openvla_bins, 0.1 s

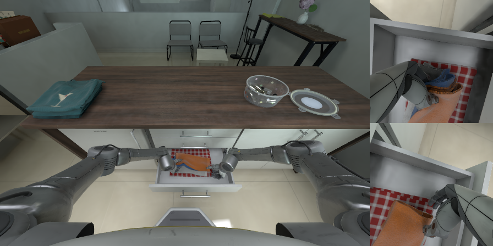R 187 340 889, -68 26 69, 64 66 39, 52, tips 13 17 134, 25 85 135, 6 85 135, -11 85 131. L -41 299 939, 59 -11 80, 37 -84 -39, 9, tips 15 -31 135, 26 -55 136, 7 -57 138, -11 -53 132. Base. Head 0 49. Camera 1379, 0 -66 -75

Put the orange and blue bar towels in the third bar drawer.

133 126 127 129 125 129 128 128 128 128 128 128 128 128 128 128 128 128 128 128 128 128 128 128 128 1 128 128 128 128 128 128 128 128 128 128 128 128 128 128 128 128 128
